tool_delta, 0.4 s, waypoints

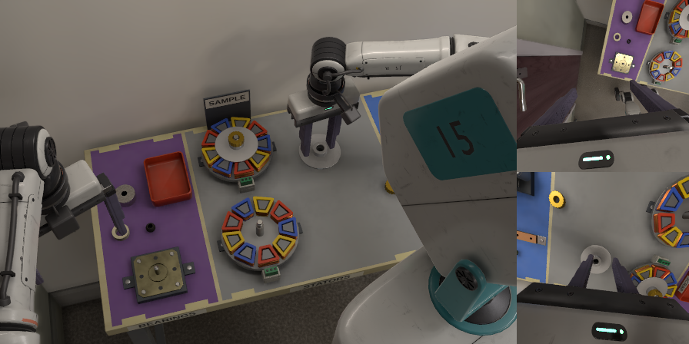R 113 1079 746, 0 100 -1, -94 -1 -35, 46. L -278 856 404, 0 100 0, 82 0 57, 128. Camera 1140, -1 85 53, 100 1 0

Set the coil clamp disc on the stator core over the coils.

R480483517501499495500 L500500500
